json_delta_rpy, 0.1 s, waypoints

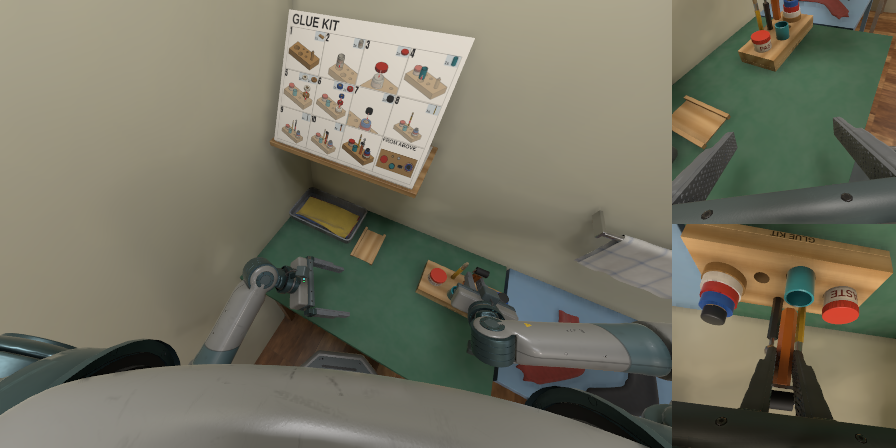R 425 -372 156, 75 -32 -57, 39 92 0, 21. L 364 14 119, 15 -75 -65, -98 -19 0, 127. Base. Head 6 54. Camera 125 6 800, 58 6 -81, 10 -100 0

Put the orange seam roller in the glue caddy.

{"right": {"position": {"x": -20.6, "y": -39.4, "z": -11.5}, "rotation": {"roll": 0.1, "pitch": 0.1, "yaw": -0.1}, "grip": 0.12}, "left": {"position": {"x": -0.5, "y": 0.3, "z": 0.0}}, "base": {"forward": 0.2, "left": 0.1, "turn_left": 0.0}, "head": {"pan": 0.0, "tilt": -0.2}}
